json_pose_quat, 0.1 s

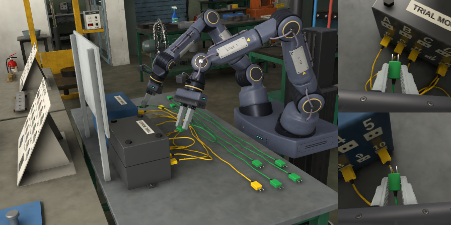R 599 -260 937, 46 -20 -87, -39 -92 0, 21. L 600 195 993, 46 20 -87, 39 -92 -1, 21. Camera 1033 1238 1456, -33 -88 -35, -93 37 -6
{"right": {"position": [0.599, -0.260, 0.937], "rotation": [0.054, 0.947, -0.192, 0.253], "gripper": 0.021}, "left": {"position": [0.600, 0.195, 0.993], "rotation": [0.053, -0.947, -0.190, -0.253], "gripper": 0.021}}

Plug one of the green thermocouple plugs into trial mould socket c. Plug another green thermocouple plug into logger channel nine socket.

{"right": {"position": [0.615, -0.236, 0.927], "rotation": [0.028, 0.959, -0.114, 0.259], "gripper": 0.000}, "left": {"position": [0.617, 0.177, 0.989], "rotation": [0.032, -0.960, -0.110, -0.256], "gripper": 0.000}}
